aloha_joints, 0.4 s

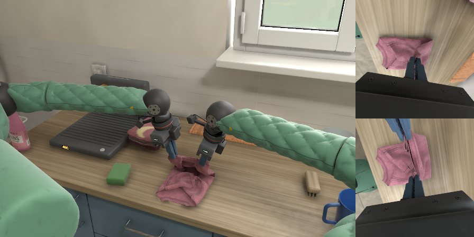R joints 112 43 -102 113 -76 66 -23, 725 -71 110, 15 31 -94, 99 0 16, 3. L joints 109 37 -97 111 -81 76 157, 726 38 109, 16 -17 -97, 98 -10 18, 4. Torso joints 512. Camera -114 -372 744, 80 37 -47, 41 -91 -2
[1.898, 0.651, -1.702, 1.946, -1.420, 1.325, 2.739, 0.04, 1.952, 0.750, -1.781, 1.978, -1.335, 1.160, -0.401, 0.03, 0.512]

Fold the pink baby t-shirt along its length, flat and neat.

[1.878, 0.681, -1.726, 2.062, -1.522, 1.281, 2.782, 0.06, 1.949, 0.781, -1.823, 2.095, -1.444, 1.092, -0.308, 0.00, 0.511]
